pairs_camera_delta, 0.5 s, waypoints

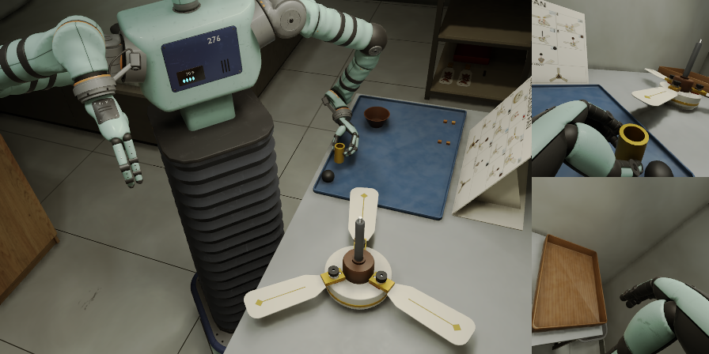R -228 -26 844, 10 74 67, 38 60 -71, 81, tips 13 -10 103, 18 89 104, 3 90 105. L 241 -85 1627, -44 89 -12, -81 -34 48, 25, tips 13 -20 104, 18 -58 105, 3 -57 105. Base. Camera 1938, -10 -73 -67

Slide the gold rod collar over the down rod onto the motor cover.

R: position x=+0 y=+0 z=+0 | L: position x=+24 y=-22 z=-189 rotation rx=+0.9 ry=+2.5 rz=+1.5 grip=-15 thumb thumb_x=+2 thumb_y=-19 thumb_z=-6 index index_x=-1 index_y=+14 index_z=-4 middle middle_x=+0 middle_y=+7 middle_z=-2 | base forward=+0 left=+0 turn_left=+0.0
